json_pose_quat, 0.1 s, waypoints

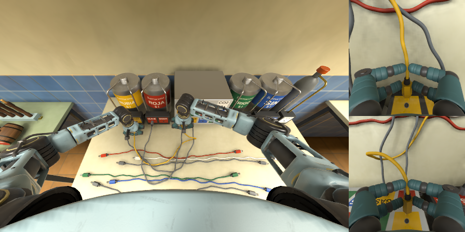R 456 -44 110, 4 0 -100, 0 100 0, 1, tips 19 -8 108, 19 9 108, -19 16 109, -19 -13 106. L 456 253 26, 4 0 -100, 0 100 0, 1, tips 19 9 109, 19 -8 108, -19 -15 108, -19 15 108. Base. Head 0 56. Camera 126 1 716, 56 0 -83, 0 -100 0
{"right": {"position": [0.456, -0.044, 0.110], "rotation": [0.019, -0.001, 1.000, 0.001], "gripper": 0.001, "thumb": [0.019, -0.008, 0.108], "index": [0.019, 0.009, 0.108], "middle": [-0.019, 0.016, 0.109], "ring": [-0.019, -0.013, 0.106]}, "left": {"position": [0.456, 0.253, 0.026], "rotation": [0.019, -0.001, 1.000, -0.001], "gripper": 0.001, "thumb": [0.019, 0.009, 0.109], "index": [0.019, -0.008, 0.108], "middle": [-0.019, -0.015, 0.108], "ring": [-0.019, 0.015, 0.108]}, "base": [0.000, 0.000, 0.000], "head": [0.000, 0.977]}

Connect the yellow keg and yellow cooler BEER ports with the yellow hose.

{"right": {"position": [0.456, -0.046, 0.110], "rotation": [0.020, 0.001, 1.000, -0.001], "gripper": 0.000, "thumb": [0.019, -0.004, 0.105], "index": [0.019, 0.000, 0.102], "middle": [-0.019, 0.006, 0.103], "ring": [-0.019, -0.007, 0.102]}, "left": {"rotation": [0.021, -0.005, 1.000, 0.000], "gripper": 0.000, "thumb": [0.019, 0.003, 0.104], "index": [0.019, 0.001, 0.102], "middle": [-0.019, -0.006, 0.103], "ring": [-0.019, 0.007, 0.102]}, "head": [-0.007, 0.963]}
